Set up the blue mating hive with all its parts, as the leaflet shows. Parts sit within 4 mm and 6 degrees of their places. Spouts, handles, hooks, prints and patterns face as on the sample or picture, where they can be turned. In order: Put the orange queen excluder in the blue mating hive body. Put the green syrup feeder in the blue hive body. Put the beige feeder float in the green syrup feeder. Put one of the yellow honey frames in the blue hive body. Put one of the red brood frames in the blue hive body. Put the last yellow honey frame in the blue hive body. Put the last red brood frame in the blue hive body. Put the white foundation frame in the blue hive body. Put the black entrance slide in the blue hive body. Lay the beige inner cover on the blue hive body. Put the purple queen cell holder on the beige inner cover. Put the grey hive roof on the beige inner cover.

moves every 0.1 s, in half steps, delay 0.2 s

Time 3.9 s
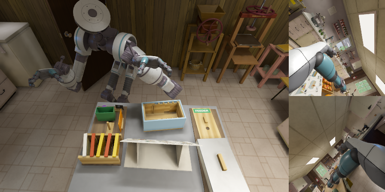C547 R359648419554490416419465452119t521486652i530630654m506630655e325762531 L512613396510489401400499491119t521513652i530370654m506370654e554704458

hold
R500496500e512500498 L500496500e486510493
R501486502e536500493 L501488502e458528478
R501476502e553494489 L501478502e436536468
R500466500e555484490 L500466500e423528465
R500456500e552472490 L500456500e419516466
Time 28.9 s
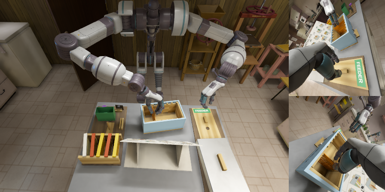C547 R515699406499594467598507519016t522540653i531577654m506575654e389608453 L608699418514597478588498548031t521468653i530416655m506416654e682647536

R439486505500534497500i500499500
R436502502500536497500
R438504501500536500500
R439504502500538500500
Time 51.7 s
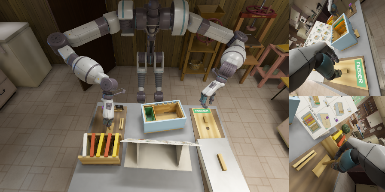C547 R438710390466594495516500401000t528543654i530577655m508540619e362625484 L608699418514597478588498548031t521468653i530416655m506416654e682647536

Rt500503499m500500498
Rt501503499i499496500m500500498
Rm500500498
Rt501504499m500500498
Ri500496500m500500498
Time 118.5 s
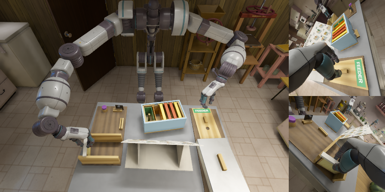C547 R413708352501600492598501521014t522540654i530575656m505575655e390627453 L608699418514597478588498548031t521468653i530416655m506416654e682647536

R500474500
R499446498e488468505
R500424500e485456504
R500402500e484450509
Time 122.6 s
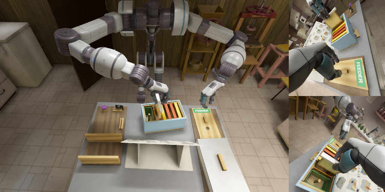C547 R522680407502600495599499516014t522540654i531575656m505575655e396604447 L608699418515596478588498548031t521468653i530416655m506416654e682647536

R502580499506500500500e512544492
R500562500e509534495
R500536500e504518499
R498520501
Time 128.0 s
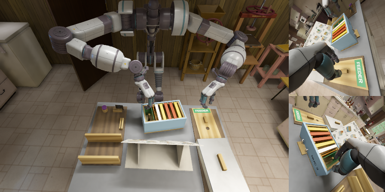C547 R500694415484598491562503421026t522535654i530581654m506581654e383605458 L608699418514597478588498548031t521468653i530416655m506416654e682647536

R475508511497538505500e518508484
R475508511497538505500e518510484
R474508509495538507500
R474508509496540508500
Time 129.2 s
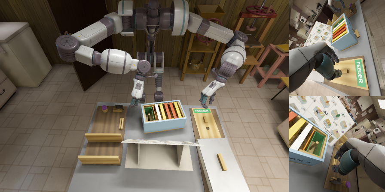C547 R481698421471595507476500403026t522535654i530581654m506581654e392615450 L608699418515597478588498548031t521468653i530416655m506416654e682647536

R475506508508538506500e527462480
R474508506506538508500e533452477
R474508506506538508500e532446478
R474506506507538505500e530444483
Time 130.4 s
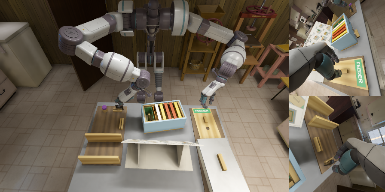C547 R463702427482590541411502455026t522535654i530581654m506581654e402597444 L608699418515597478588498548031t521468653i530416655m506416654e682647536

R470510507505540506500
R468510506505538506500
R468514509507536505500
R471518509505534503500
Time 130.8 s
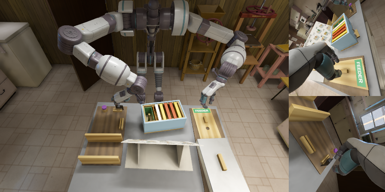C547 R458704429490588547402500479026t522535654i530581654m506581654e400599445 L608699418514596478588498548031t521468653i530416655m506416654e682647536

R472520508504532505500
R480522507503524503500
R488522502501514502500
R496514501
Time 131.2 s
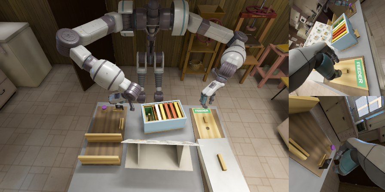C547 R452708431500586551400497505026t522535654i530581654m506581654e395604448 L608699418514597478588498548031t521468653i530416655m506416654e682647536

hold
hold
R500500500
hold
hold
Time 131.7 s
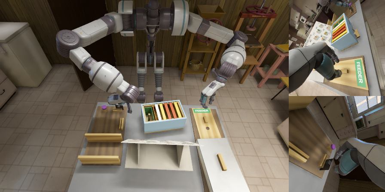C547 R451710431501586552400497508026t522535654i530581654m506581654e394606448 L608699418514597478588498548031t521468653i530416655m506416654e682647536

Rt507501500m500490496
Rm501489495
Rm501489495
Rm501489494
Rm500490494
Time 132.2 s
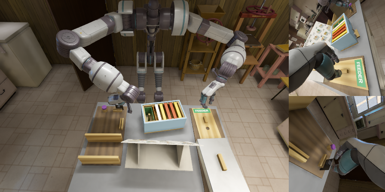C547 R451710431501586552400497508020t528535654i530581654m506571650e394606448 L608699418514597478588498548031t521468653i530416655m506416654e682647536

Rm500490493
Rm500490493
Rm501491493
Rm500491492
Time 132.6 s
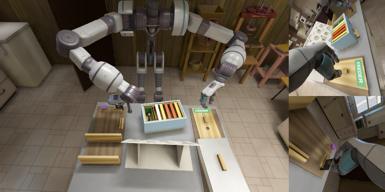C547 R451710431501586552400497508014t528536654i530581654m507558642e394606448 L608699418514597478588498548031t521468653i530416655m506416654e682647536

Rm500492492
Rm500492492
Rm500492491
R500502500
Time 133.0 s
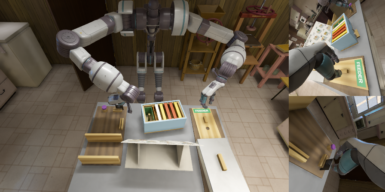C547 R451710431501586552400497508007t528536654i530581654m507547632e394606448 L608699418514597478588498548031t521468653i530416655m506416654e682647536

R498512501498500501500m500497495e505500496
R500524503497502503500m501499496e508506494
R500530503
R500532500m500500497
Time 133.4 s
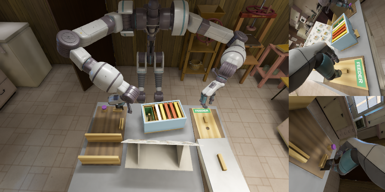C547 R451712431501586551400496508004t528536653i530581654m507540623e395606448 L608699418514597478588498548031t521468653i530416655m506416654e682647536

R500530500m500500497
R500526500m500500497
R500514500m500500497
Rm500500497
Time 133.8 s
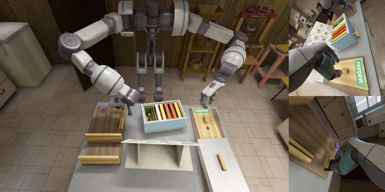C547 R451719431501586551400496508004t528536654i530581654m508540619e397610447 L608699418515597478588498548031t521468653i530416655m506416654e682647536

Rm500500497
Rm500500497
Ri500498500m500500497
Rt500506500i500496500m500500497
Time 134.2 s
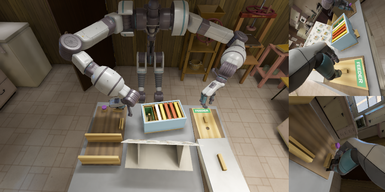C547 R451719431501586551400496508004t528536654i530581654m508540615e397610447 L608699418514596478588498548031t521468653i530416655m506416654e682647536

Ri500496500m500500497
Rt500507500i500496500m500500497
Rt500504500i500496500
Rt500506500m500501498
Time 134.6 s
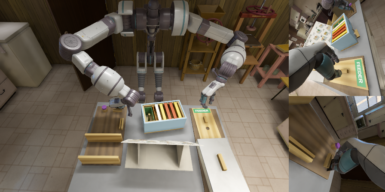C547 R451719431501586550400496508000t529540654i530577655m508540611e397610447 L608699418514597478588498548031t521468653i530416655m506416654e682647536

Rt501508499i501496500m500501498
Rt502510498i501496500m500501498
Rm500501497
Rt502507498i500496500
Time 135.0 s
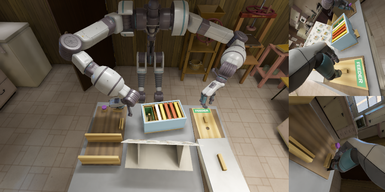C547 R451719431501586550400496508000t529543654i531577656m508541608e397610447 L608699418514597478588498548031t521468653i530416655m506416654e682647536

Rt501504498i499495499m500501497
hold
hold
R501500502
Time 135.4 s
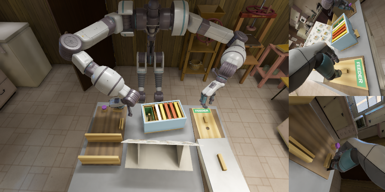C547 R451719431501586550400496508000t530543654i531577657m508542604e397610447 L608699418514597478588498548031t521468653i530416655m506416654e682647536

R501488502
R500472500
R499444498
R500422500e486452512
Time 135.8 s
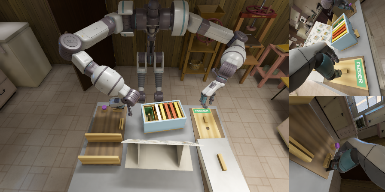C547 R451717431501586551400496508000t530543654i530577656m508542604e396610447 L608699418514597478588498548031t521468653i530416655m506416654e682647536

R504402502500496500500e501422507
R513396502500488500500e511406504
R525412502500476500500e523424496
R537442503501466502500e531450487
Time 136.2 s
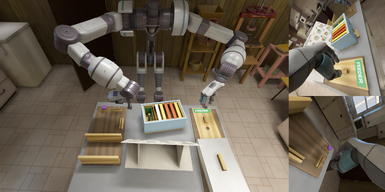C547 R452697431499587549400497505000t530543654i530577656m508542604e395594449 L608698418515596478588498548031t521468653i530416655m506416654e682646536

R541464499500462500500e548448480
R540478500500462500500e556446479
R538484502500462500500e550462481
R538492505500460500500e538480483
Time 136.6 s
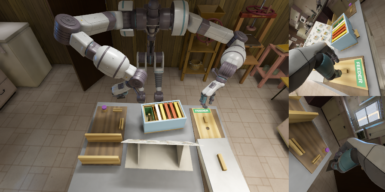C547 R460688431486587547402496478000t530543654i530577656m508542604e404582446 L608699418515596478588498548031t521468653i530416655m506416654e682647536

R537496503499460498500e532488486
R537496503499462498500e529484488
R537496503499462498500
R537498503499462498500
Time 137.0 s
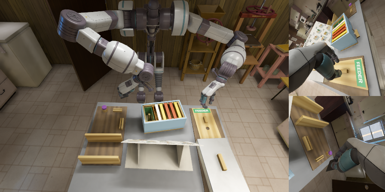C547 R467686432474587541413497451000t530543654i530577656m508542604e412578443 L608699418515596478588498548031t521468653i530416655m506416654e682647536

R535500504499462498500
R534500503499462498500
R534498503499460498500
R535498504499460498500e529484494
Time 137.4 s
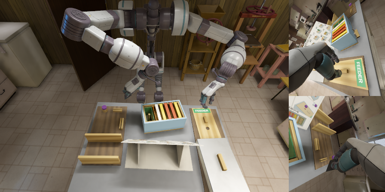C547 R473686432465588533428497431000t530543654i530577656m508542604e417577441 L608699418514597478588498548031t521468653i530416655m506416654e682647536

R535498504499462498500e527480495
R535498504499462498500
R535498504499462498500
R534500506499462498500
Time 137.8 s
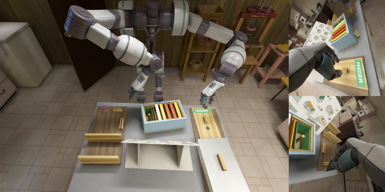C547 R480686432457588521451497413000t530543654i530577656m508542604e423574440 L608699418514597478588498548031t521468653i530416655m506416654e682647536

R534498503499462498500
R535498504500460497500e503498500
R535498504500462497500e497504500
R535498504499462498500e504500499
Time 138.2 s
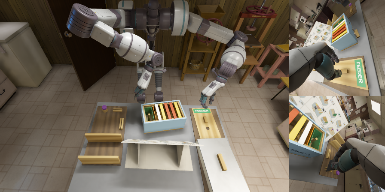C547 R488685433453588507478496403000t530543654i530577656m508542604e427571439 L608699418514597478588498548031t521468653i530416655m506416654e682647536

R536500506499462498500e507492499
R538498505500460497500e507484505
R537496503500460497500
R535498504502462499500
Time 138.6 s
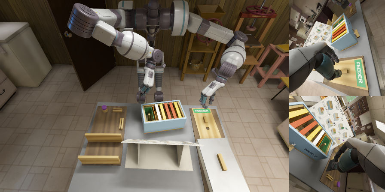C547 R496685433454589494506496400000t530543654i530577656m508542604e428571439 L608699418514596478588498548031t521468653i530416655m506416654e682647536

R534500503502462499500
R534498503500460497500e491488505
R531498503500462497500e489486509
R531500503502462499500e488486508
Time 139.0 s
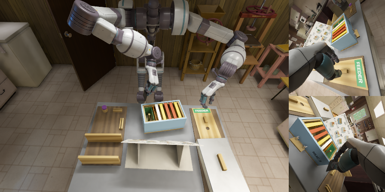C547 R504684434458589481535497406000t530543654i530577656m508542604e429568440 L608699418514597478588498548031t521468653i530416655m506416654e682647536

R531496503502460499500
R529498504502460499500
R528500502503462497500e454522508
R528498500500462497500e447532508 Le500502500
